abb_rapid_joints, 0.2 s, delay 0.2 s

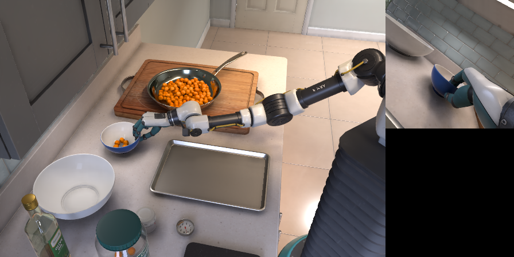R joints 39 33 45 14 -13 12, 650 -621 44, 56 -26 -79, 71 -34 61, 0, tips 15 40 124, 23 54 125, 7 54 125, -10 40 58, -21 40 53. Torso joints 384. Camera 1023 354 945, -41 -65 -64, -85 53 0
MoveAbsJ [38.6,32.8,45.0,14.0,-12.9,11.9], vmax, fine, tool0;
g_MoveTo 0.0;
Set_thumb [14.6,40.1,123.7];
Set_index [23.0,53.9,125.1];
Set_middle [7.1,54.1,124.8];
Set_ring [-9.6,40.1,58.4];
Set_little [-21.1,39.6,53.0];
Set_torso [384.5];

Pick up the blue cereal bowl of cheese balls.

MoveAbsJ [37.2,34.1,50.4,12.8,-16.9,14.7], vmax, fine, tool0;
Set_thumb [20.9,78.4,101.7];
Set_index [19.0,35.0,115.8];
Set_middle [4.2,35.3,112.9];
Set_ring [-10.6,41.7,56.4];
Set_little [-21.0,40.4,52.1];
